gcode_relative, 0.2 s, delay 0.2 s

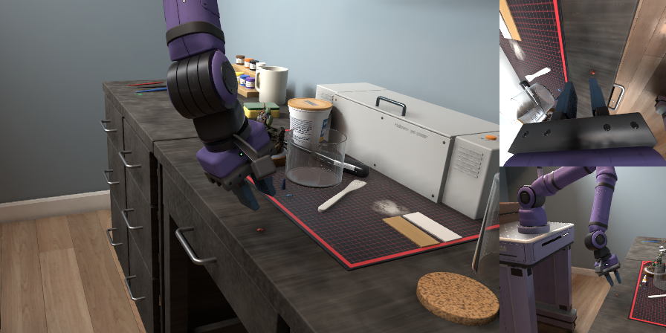R 783 -304 65, 47 1 -88, -87 -19 -46, 24. Camera 482 -889 358, 41 84 -36, 90 -42 5

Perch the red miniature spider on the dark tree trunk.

G91 G1 X-0.6 Y0.5 Z-1.8 A-3.9 B5.3 C13.2 S23.6
